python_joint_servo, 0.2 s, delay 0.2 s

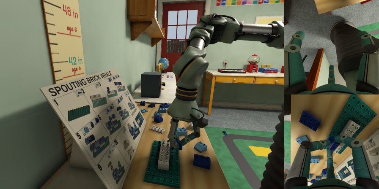R joints 99 14 -123 84 -101 71 -118, 553 -74 58, 6 -3 -100, 96 -26 7, 21, tips 0 -12 141, 21 5 144, -21 5 145. L joints 106 31 -71 124 -111 130 -33, 345 112 325, 0 0 -100, 10 -100 0, 142, tips 0 82 147, 71 -41 147, -71 -41 147. Torso joints 322. Base. Camera 676 350 334, -1 -96 -27, -100 1 0
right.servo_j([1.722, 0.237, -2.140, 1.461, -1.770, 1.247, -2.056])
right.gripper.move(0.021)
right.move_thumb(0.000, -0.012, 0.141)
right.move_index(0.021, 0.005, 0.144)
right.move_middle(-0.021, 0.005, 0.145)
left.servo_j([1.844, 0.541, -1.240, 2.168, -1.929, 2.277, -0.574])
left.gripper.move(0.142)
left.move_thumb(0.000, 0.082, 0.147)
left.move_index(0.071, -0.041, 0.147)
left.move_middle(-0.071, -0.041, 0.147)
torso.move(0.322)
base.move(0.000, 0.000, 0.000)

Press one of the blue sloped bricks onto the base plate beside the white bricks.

right.servo_j([1.717, 0.247, -2.149, 1.460, -1.777, 1.234, -2.102])
right.gripper.move(0.006)
right.move_thumb(0.000, -0.011, 0.140)
right.move_index(0.004, 0.002, 0.137)
right.move_middle(-0.003, 0.002, 0.138)
